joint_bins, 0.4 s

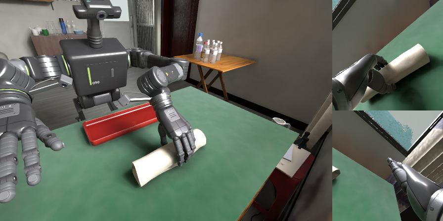R joints 130 58 -100 104 -136 52 -115, 706 -277 128, 51 0 -86, 86 0 51, 28, tips 56 104 75, 26 140 101, 4 153 102, -18 145 97, -40 123 85. L joints 111 12 -82 72 49 -75 62, 734 3 26, 14 0 -99, -99 1 -14, 56, tips 15 -12 125, 21 -86 126, 4 -81 126, -13 -81 122, -28 -79 110. Torso joints 79. Base. Camera 961 -208 368, -67 53 -53, 60 80 3

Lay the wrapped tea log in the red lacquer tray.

128 128 128 128 128 128 128 75 128 128 128 128 128 128 128 128 128 128 128 128 128 128 128 128 128 128 128 128 128 128 96 128 119 126 128 135 127 128 132 127 128 131 128 128 129 127 128 128 128 128
